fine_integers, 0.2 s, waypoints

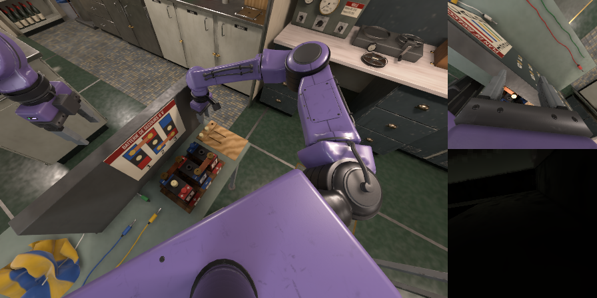R 562 -163 110, 0 0 -100, 52 -85 0, 38. L 502 198 323, 0 0 -100, 88 -48 0, 66. Base. Head -27 62. Camera 107 -30 666, 42 -22 -88, -46 -89 0
56219,-16264,11036,-30231,-8463,23,3844,50175,19838,32268,26974,16037,54,6588,0,0,0,-4797,10808

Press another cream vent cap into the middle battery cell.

56141,-16218,6320,-30231,-8449,-62,3843,50175,19846,32262,26977,16037,48,6588,0,-1,0,-4794,10807
